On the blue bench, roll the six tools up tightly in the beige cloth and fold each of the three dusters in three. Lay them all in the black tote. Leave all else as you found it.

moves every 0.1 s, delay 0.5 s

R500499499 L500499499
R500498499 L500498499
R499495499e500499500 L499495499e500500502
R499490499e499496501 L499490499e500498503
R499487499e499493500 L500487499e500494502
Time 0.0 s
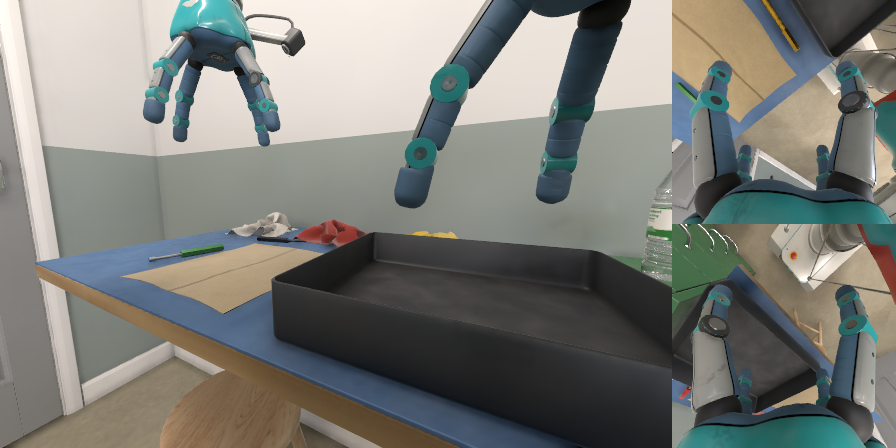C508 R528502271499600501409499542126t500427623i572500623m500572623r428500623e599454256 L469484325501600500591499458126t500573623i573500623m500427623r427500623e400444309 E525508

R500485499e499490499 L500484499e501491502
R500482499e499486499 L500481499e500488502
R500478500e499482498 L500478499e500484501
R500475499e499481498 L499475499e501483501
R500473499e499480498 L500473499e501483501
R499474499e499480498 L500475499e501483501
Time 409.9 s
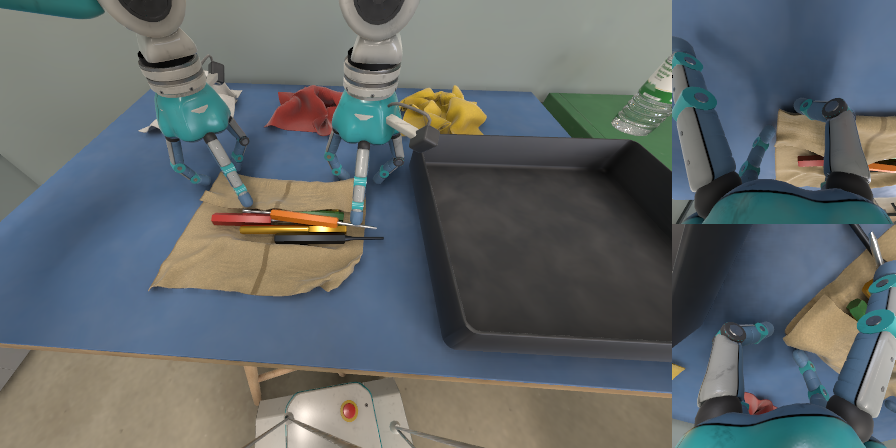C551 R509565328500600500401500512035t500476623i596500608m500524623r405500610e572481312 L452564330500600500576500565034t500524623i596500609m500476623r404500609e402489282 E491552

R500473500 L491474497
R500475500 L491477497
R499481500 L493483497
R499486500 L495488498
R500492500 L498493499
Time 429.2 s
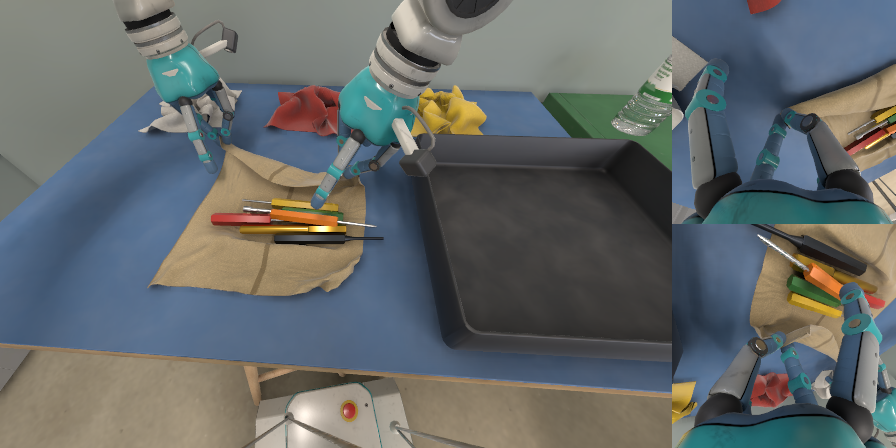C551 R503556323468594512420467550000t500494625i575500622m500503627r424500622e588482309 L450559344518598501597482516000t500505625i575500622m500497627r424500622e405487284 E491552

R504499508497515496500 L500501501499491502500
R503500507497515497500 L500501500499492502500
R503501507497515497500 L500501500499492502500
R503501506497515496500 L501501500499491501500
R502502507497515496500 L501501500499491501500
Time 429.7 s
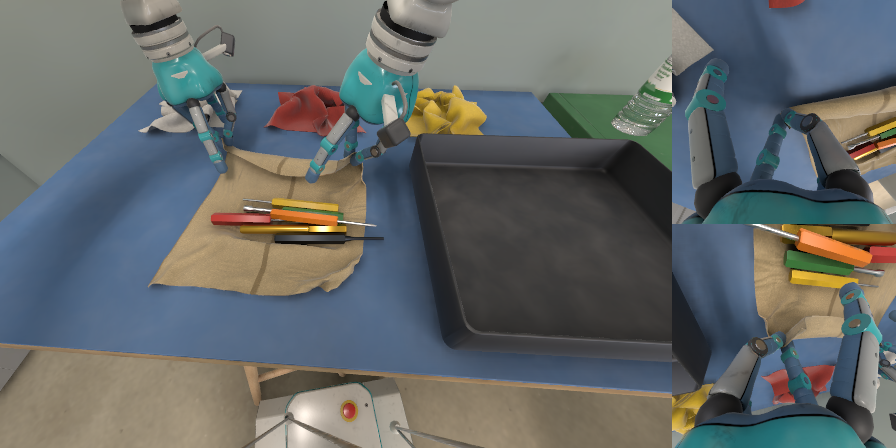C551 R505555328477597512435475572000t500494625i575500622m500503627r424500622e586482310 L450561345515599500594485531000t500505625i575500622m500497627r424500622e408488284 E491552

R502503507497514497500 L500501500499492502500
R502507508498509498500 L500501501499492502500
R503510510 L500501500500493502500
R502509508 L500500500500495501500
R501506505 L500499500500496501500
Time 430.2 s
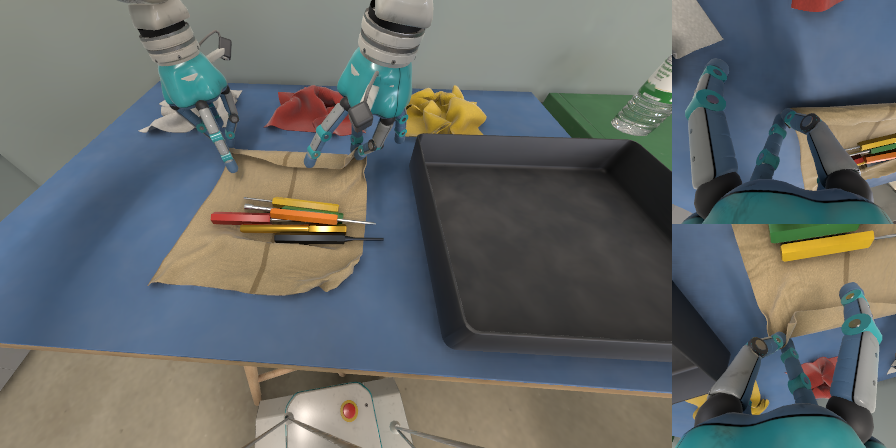C551 R507556332487598512457484589000t500494625i575500622m500503627r424500622e581483311 L450562345513599500588489546000t500505625i575500622m500497627r424500622e410488285 E491552

R501503502
hold
hold
L500499499
hold
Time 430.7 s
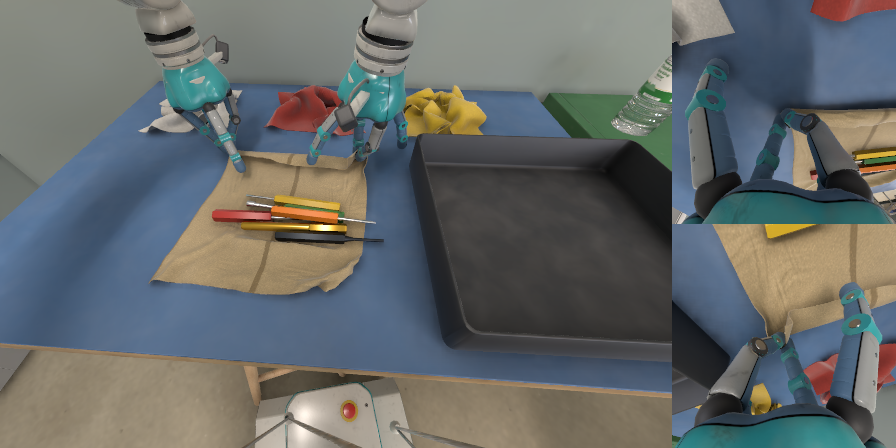C551 R508561337490599511464486592000t500494625i575500622m500503627r424500622e579486310 L450563346510600500582492557000t500505625i575500622m500497627r424500622e411488285 E491552

hold
hold
hold
hold
hold
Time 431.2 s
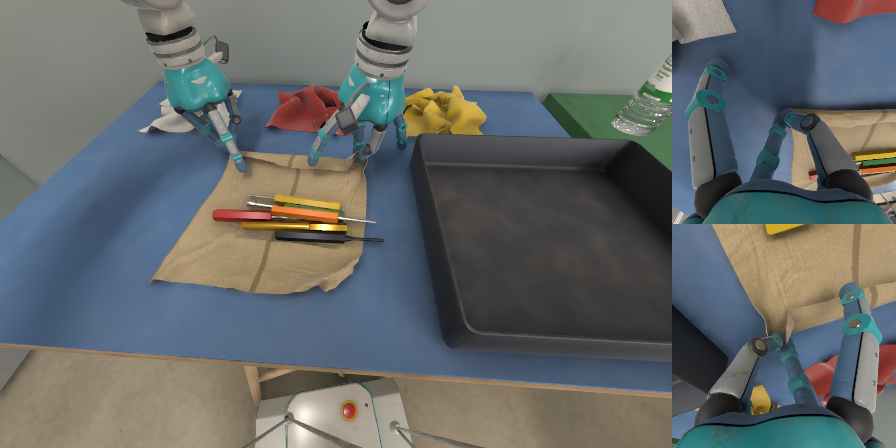C551 R511561334490599511465486593000t500494625i575500622m500503627r424500622e582486307 L454562344510600500583492556000t500505625i575500622m500497627r424500622e414488284 E491552

hold
hold
hold
hold
hold
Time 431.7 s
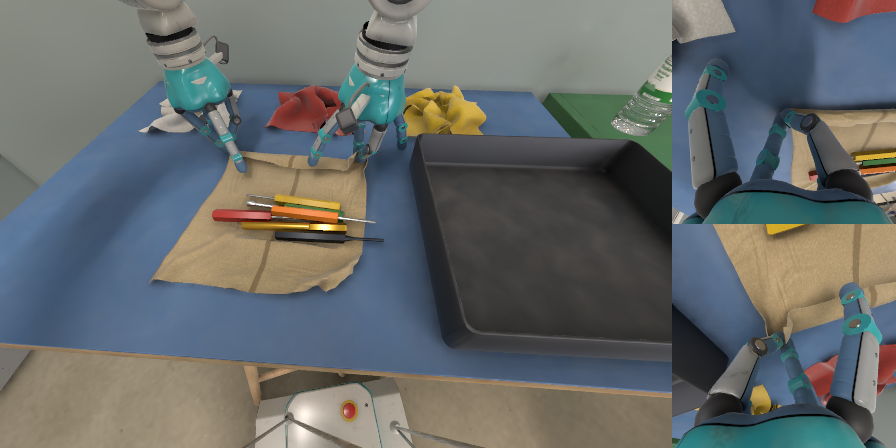C551 R511561334490599511465486593000t500494625i575500622m500503627r424500622e582486307 L453563344510600500583492555000t500505625i575500622m500497627r424500622e414488284 E491552

hold
Rt500518489i501500500m500474485r499500499 Lt500484490i501500500m500526485r499500500
Rt500507493i508500496m500488492r492500496 Lt500494494i508500496m500512492r492500496
Rt500493497i514500492m500508497r487500493 Lt500508498i515500491m500493497r488500493
Rt500486498i512500493m500518497r485500491 Lt500515499i515500491m500480499r489500493
Rt500486499i511500492m500520496r490500493 Lt500516500i511500493m500480496r489500493
Ri510500492r494500495 Li508500494m500484497r491500493
Rt500497500m500507500r497500497 Lt500503500i505500495m500494499r492500494
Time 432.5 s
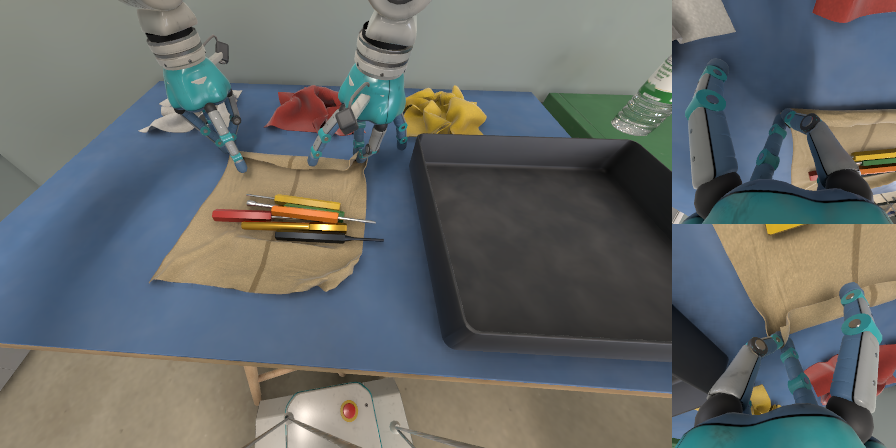C551 R508561337490599511464486592000t500493625i577500621m500503627r423500621e579486310 L450563346510600500582492557000t500506625i577500621m500497627r422500621e412488285 E491552

Rr496500497
Rr496500497
Li501500499m500501500
Rr497500497 Li501500500
Rr497500497
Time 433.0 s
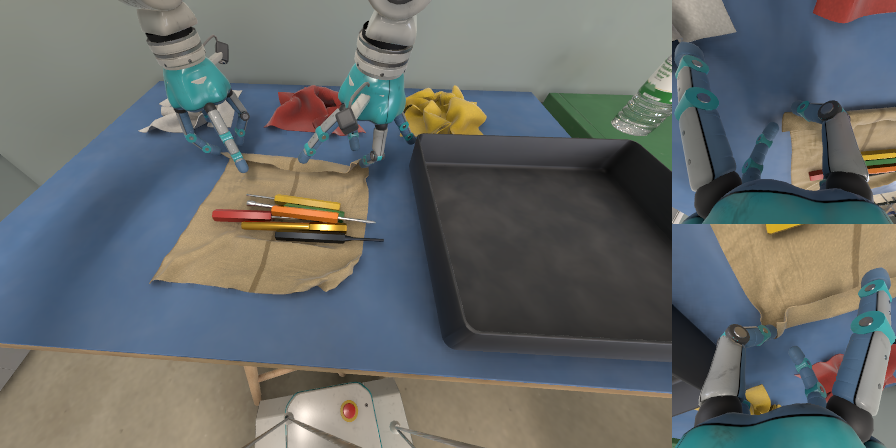C551 R508561337490599511464486592029t500479623i594500610m500521622r410500614e579486310 L450563346510600500582492557029t500522623i594500610m500479622r407500611e412488285 E491552

Rr497500497
hold
hold
R500500503 L499498501
R499501508 L498498504
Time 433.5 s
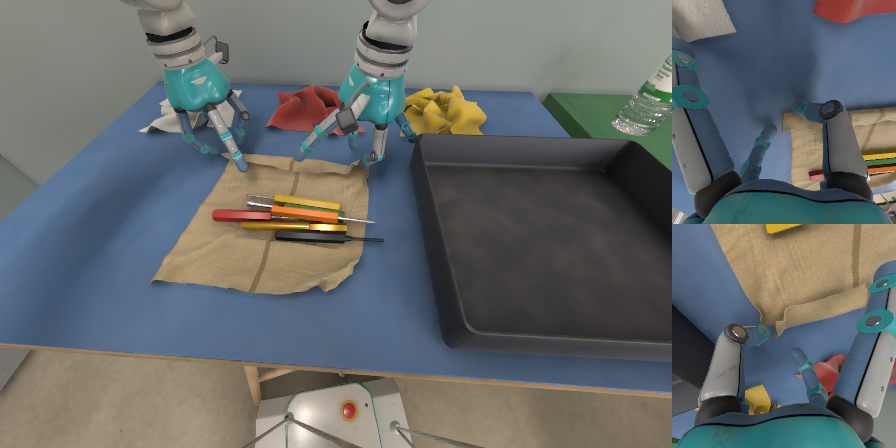C551 R508561337490599511464486592029t500479623i596500608m500521623r407500611e579486310 L450563346510600500582492557028t500521623i597500608m500479623r404500609e412488285 E491552

R499502512 L497497507
R499502514 L496495507
R499499514 L496492504
R498494512e493495502 L496489501
R498489507e498492502 L496489500
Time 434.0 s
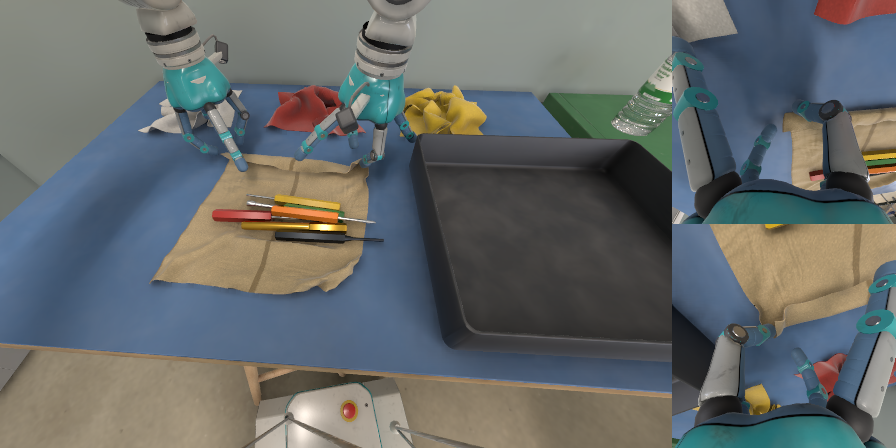C551 R511561336490599511465486593029t500479623i596500608m500521623r407500611e581486307 L453562345510600500583492555028t500521623i596500609m500479623r404500609e415488284 E491552

R499486502500500500500e501492502 L496490499
R500487499 L497491499
R500490499 L498493500
R500494499 L499496499
hold
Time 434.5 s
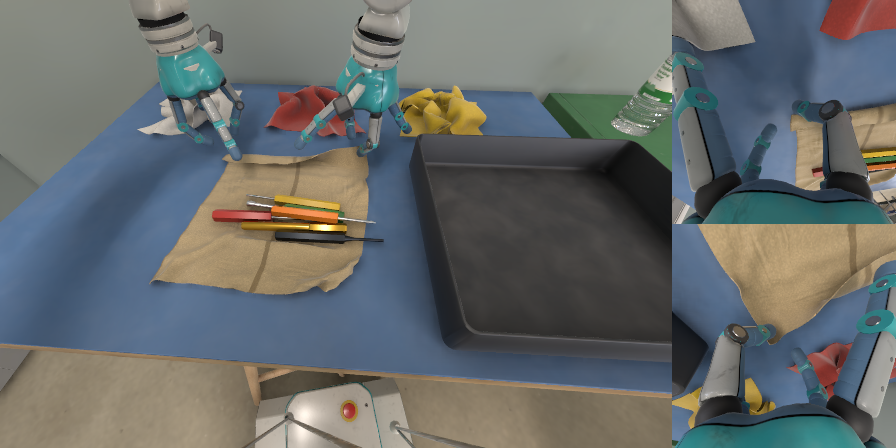C551 R507560346490599511464486592029t500479623i596500608m500521623r407500611e575485311 L447559349510600500582492557028t500521623i596500609m500479623r404500609e412486286 E491552

hold
R499497498500496500500r497500497
R499496497499491499500t500504499i499500501m500494498r498500498
R498494495499487498500t500499500i500500501m500499500r497500497
R496493493499484497500t500504499i499500501m500494498r497500498
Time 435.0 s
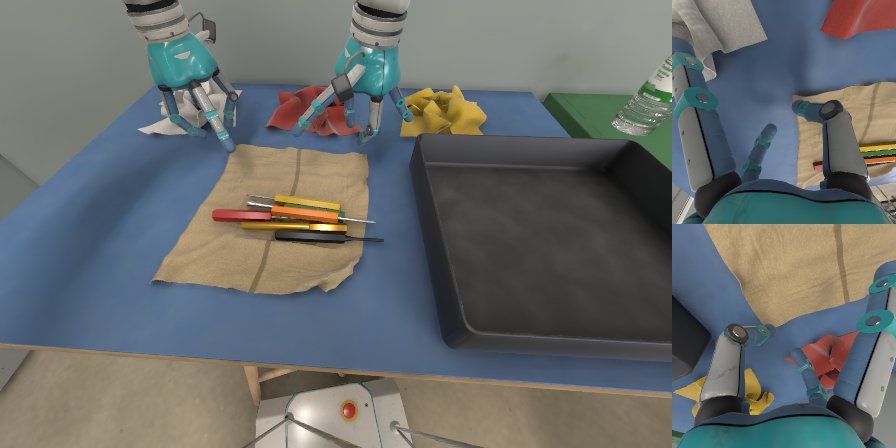C551 R507557346490599511464486592029t500479623i596500608m500521623r407500611e575483311 L447557349510600500582492557028t500521623i596500609m500479623r404500609e410485286 E491552

R496493493499482497500t500499501i501500500m500502501
R497493493499482497500r497500497
R497492493499482497500r498500498
R496492492498482497500t500499500i501500499
R495493492498482497500
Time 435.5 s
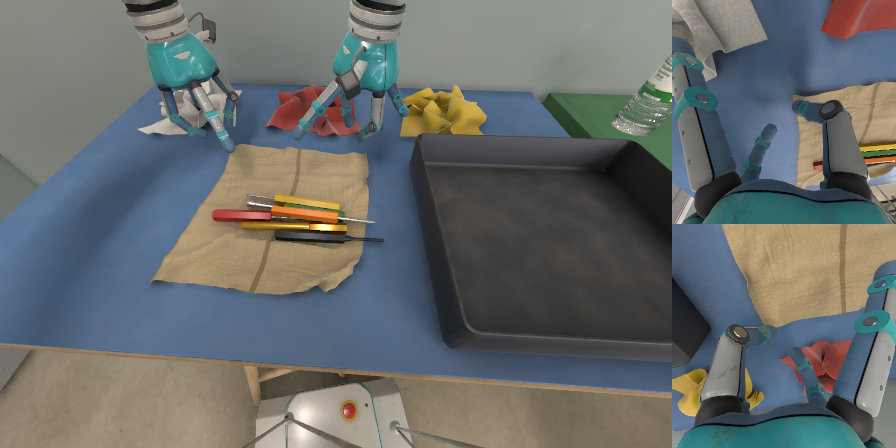C551 R506555344491599508447489584025t500480623i596500608m500518622r407500612e574482312 L447557349510600500582492557028t500521623i596500609m500479623r404500609e410485286 E491552

R496493492499482497500
R496494491499482497500e491492502
R495495491499481497500
R495495491499481498500
R497496492500482499500
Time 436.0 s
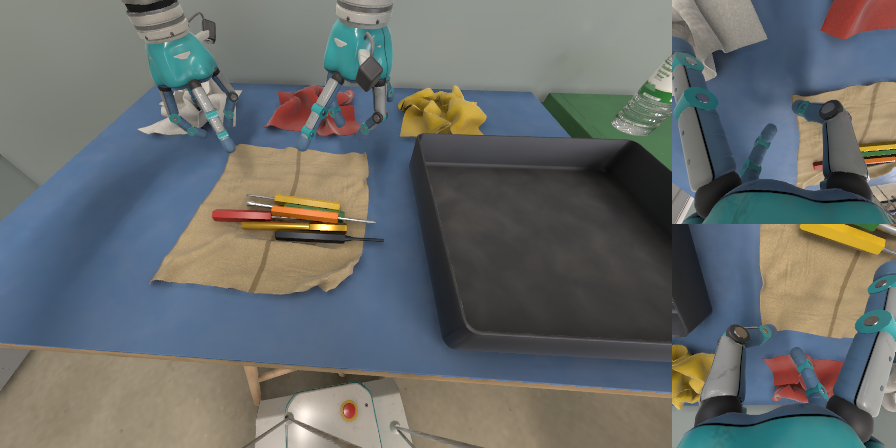C551 R504551340496600502419496559027t500480623i597500608m500520623r404500609e571480313 L447557349510600500582492557028t500521623i596500609m500479623r404500609e410485286 E491552

R497497492500482500500
R496498492500482500500
R496498492500482500500
R496498491500482500500
R495498490500482500500
